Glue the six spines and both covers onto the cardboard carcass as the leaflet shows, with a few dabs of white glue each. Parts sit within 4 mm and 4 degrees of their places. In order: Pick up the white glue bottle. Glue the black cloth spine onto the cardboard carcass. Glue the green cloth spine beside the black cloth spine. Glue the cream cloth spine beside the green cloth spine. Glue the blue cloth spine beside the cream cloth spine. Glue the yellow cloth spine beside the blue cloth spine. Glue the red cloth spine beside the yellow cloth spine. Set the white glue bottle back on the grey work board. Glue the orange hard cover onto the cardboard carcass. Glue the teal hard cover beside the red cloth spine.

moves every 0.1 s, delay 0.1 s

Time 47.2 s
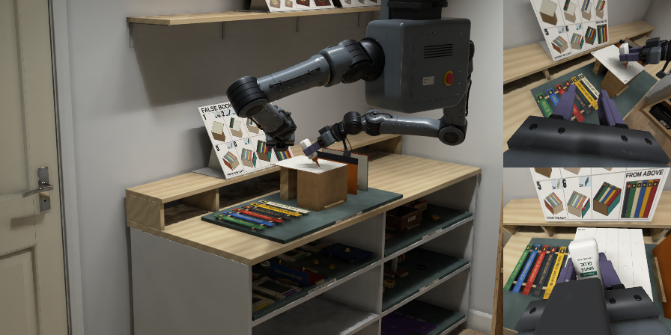C515 R552679999426558534542500591043e680649961 L521660935494553585600500508042e496596810

R490510489
R495509494
R498502497
R494492492500498500500
R488487486500497500500
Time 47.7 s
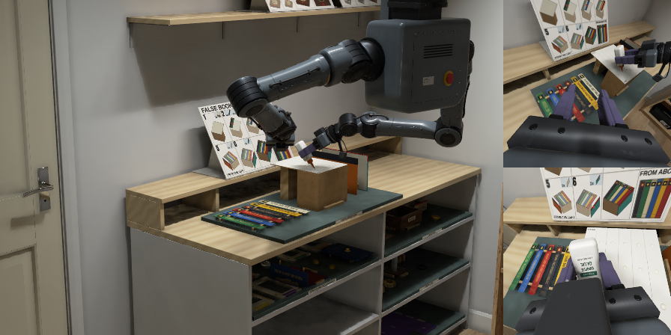C515 R548680998426558533541500591043e677650960 L521660935493553585600500508042e496596810

R487497486
R490510489
R495510494
R498502497501500500500
R497491492505499499500e499498504
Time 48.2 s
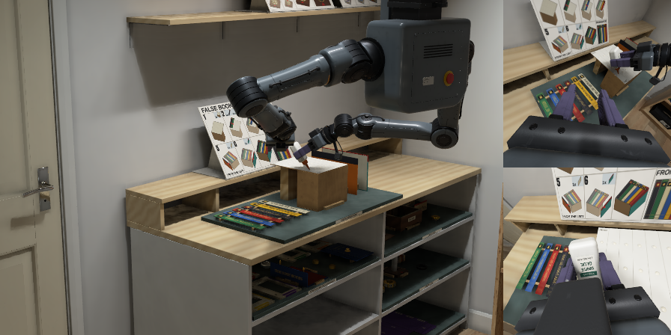C515 R542680992425558531539500592043e672651958 L521660935493553585600500508042e496596810

R493484485509499498500e496497506
R491489481513499496500
R490497477516499496500
R490502476518499496500
R491503476518499495500
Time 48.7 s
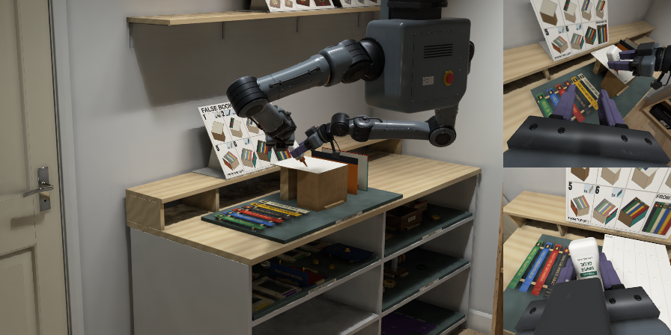C515 R539676984427555541536480591043e669650961 L521660935493553585600500508042e496596810

R493504479517499495500
R495508482517499495500
R499515487518499495500
R504521491518499495500
R507524494518499495500
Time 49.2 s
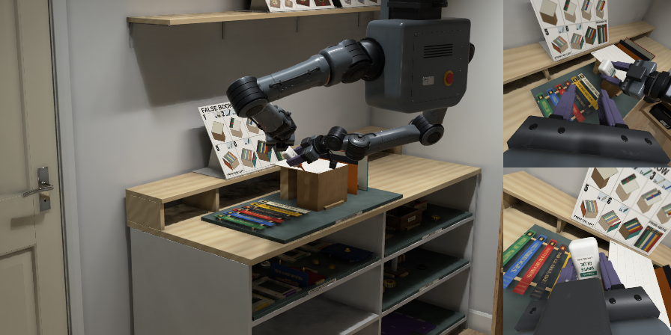C515 R535681973430545556530447580043e657649961 L521660935493553585600500508042e496596810

R507525496517499495500
R506523496515499496500e489503490
R506519498513499497500
R508513505507499498500
R510509509502500499500
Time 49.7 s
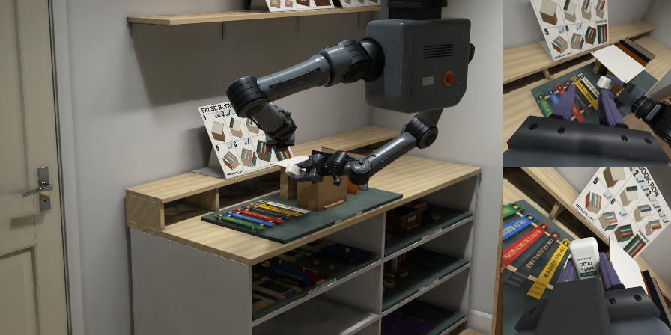C515 R539693970432531566523423560043e651651956 L521660935493553585600500508042e496596810

R508504508
R500501503
R484500504
R471500508
R476499517
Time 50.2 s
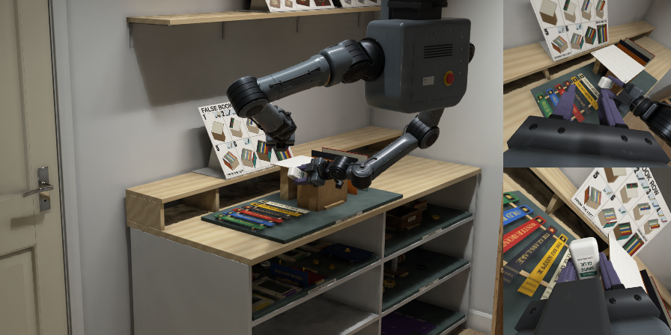C515 R539696974432531567522422558043e651651956 L521660935494553585600500508042e496596810

R490499523
R499500517
R499503504
R494519494
R492535490e481504478
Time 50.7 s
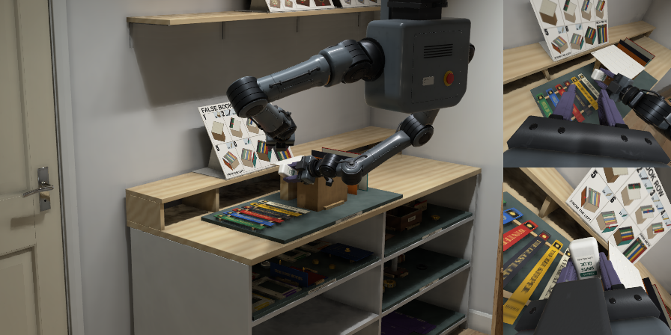C515 R532696981432531567522422559043e647649957 L521660935493553585600500508042e496596810

R499537497
R507530507
R508517508
R504505500
R505500485
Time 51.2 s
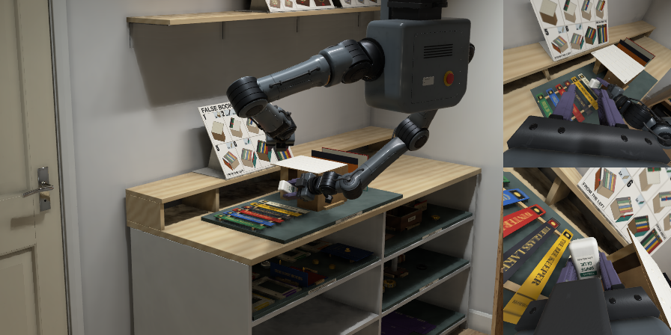C515 R533712981432531567522422558043e642651949 L521660935493553585600500508042e496596810

R512499473
R521500479
R524500493
R516500501
hold
